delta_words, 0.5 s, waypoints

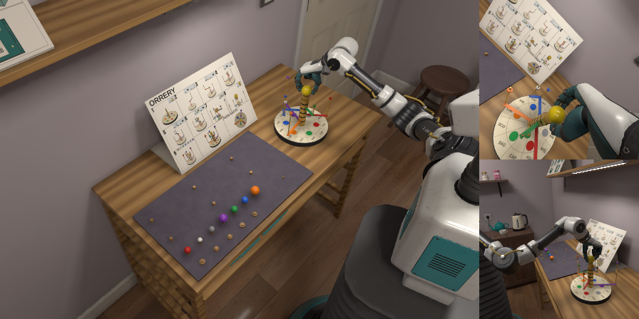R 257 904 1163, 0 100 0, -85 0 53, 33, tips 13 23 124, 23 71 125, 6 70 125, -10 40 61, -21 40 55. Base. Camera 1902, 0 75 67, 100 0 0

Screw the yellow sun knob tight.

R right 0 cw 59 close 15t504518496i499490498m500490497r500501497l500501496 B500500500
